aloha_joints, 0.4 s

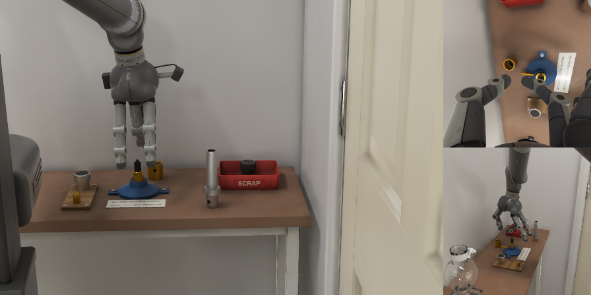R joints -21 50 -65 115 59 53 93, 545 -277 117, 23 -13 -96, -95 18 -26, 18, tips 0 -23 175, 30 123 158, 0 18 176, -30 123 158. Torso joints 746. Camera -972 -257 570, 95 -11 -31, -12 -99 -1
[-0.362, 0.871, -1.135, 2.011, 1.029, 0.925, 1.615, 0.12, 0.000, -0.023, 0.175, 0.030, 0.123, 0.158, 0.000, 0.018, 0.176, -0.030, 0.123, 0.158, 0.746]

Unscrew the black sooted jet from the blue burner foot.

[-0.420, 1.018, -1.279, 1.981, 0.896, 1.221, 2.367, 0.16, 0.000, -0.025, 0.176, 0.030, 0.125, 0.157, 0.000, 0.023, 0.178, -0.030, 0.125, 0.157, 0.746]
